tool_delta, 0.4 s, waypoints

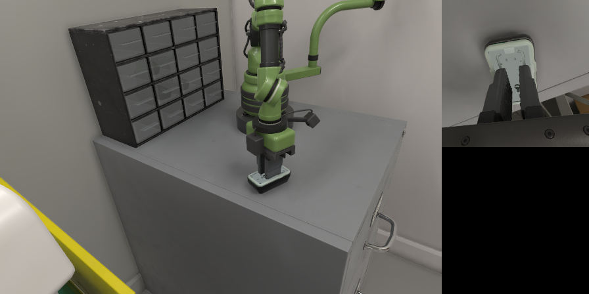R 76 361 513, 0 100 0, 52 0 -85, 13. Camera 404, -4 50 86, 100 8 0

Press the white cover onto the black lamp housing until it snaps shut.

R479500450500500500555
